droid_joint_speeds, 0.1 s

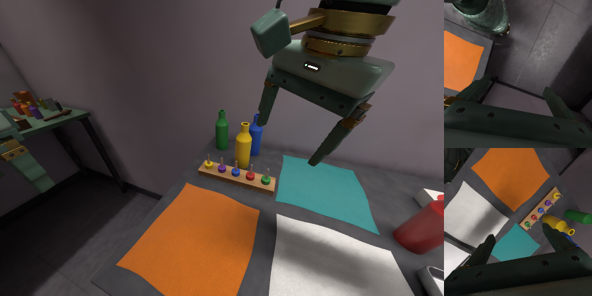R joints 143 24 -86 100 -99 115 -95, 454 -46 1114, 16 11 -98, 66 72 19, 98. L joints 42 133 -12 124 164 -101 48, 334 409 1043, 0 0 -100, 0 100 0, 110. Torso joints 186. Base. Camera 225 17 1235, 81 16 -57, 20 -98 0

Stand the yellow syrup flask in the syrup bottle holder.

[-0.01, 0.15, -0.02, 0.09, -0.12, -0.03, 0.56, 0.15, -0.01, 0.00, 0.00, 0.00, 0.00, 0.00, 0.00, 0.00, 0.000, 0.000, 0.000, 0.00]
